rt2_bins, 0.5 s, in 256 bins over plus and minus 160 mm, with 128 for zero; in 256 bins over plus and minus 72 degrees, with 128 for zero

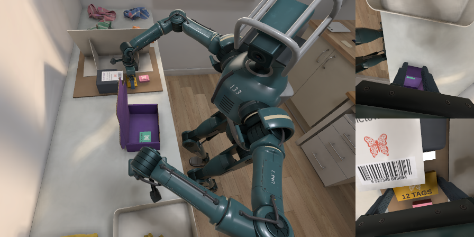R 533 -348 24, 0 0 -100, 17 -99 0, 110. L 442 268 182, -1 -26 -97, 100 -1 -1, 34. Base. Camera 432 497 815, -15 -57 -81, -99 12 10

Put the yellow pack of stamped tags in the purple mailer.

0 128 129 132 128 128 128 52 128 128 128 128 128 128 177 128 128 128
